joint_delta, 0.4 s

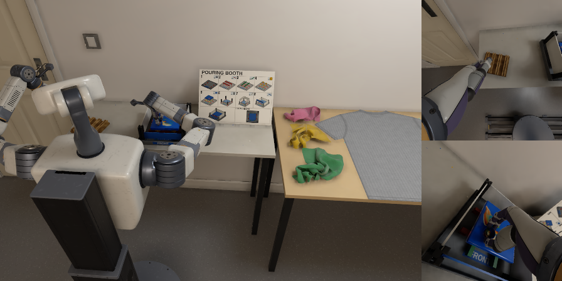R joints 72 15 -76 74 40 -73 59, 688 -24 887, -1 0 -100, 100 1 -1, 25, tips 15 26 124, 24 66 126, 6 66 125, -10 43 56, -22 42 51. L joints 60 64 -32 90 82 -98 50, 540 393 1053, -23 -49 -84, -85 -31 42, 29, tips 56 -104 74, 27 -143 97, 5 -154 102, -18 -145 98, -40 -122 85. Torso joints 663. Base. Camera -581 -413 1846, 76 7 -65, 8 -100 -1

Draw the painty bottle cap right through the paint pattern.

R503504508459512527462485t501513497i499493498m500494498r500499500l501500500 L501499500499499500500499t500500500i500500500m499501501r500500500l500500500 B500500500
